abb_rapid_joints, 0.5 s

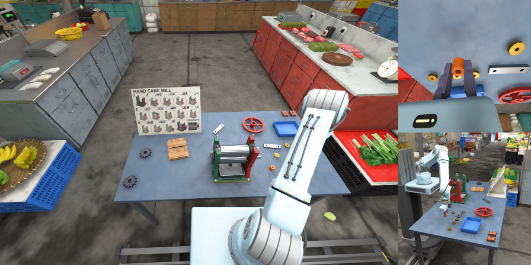R joints 29 59 -20 88 17 44 -78, 489 -387 60, 0 0 -100, -6 100 0, 21. Torso joints 596. Base. Head 0 49. Camera 18 184 780, 65 0 -76, 0 -100 0
MoveAbsJ [29.4,58.9,-20.3,88.2,16.7,44.2,-77.9], vmax, fine, tool0;
g_MoveTo 21.3;
Set_torso [595.6];
Set_base [0.0,0.0,0.0];
Set_head [-0.1,49.3];

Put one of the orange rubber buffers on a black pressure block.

MoveAbsJ [23.2,49.4,-21.0,101.1,17.6,40.5,-74.0], vmax, fine, tool0;
g_MoveTo 11.6;
Set_base [-0.1,0.0,0.0];
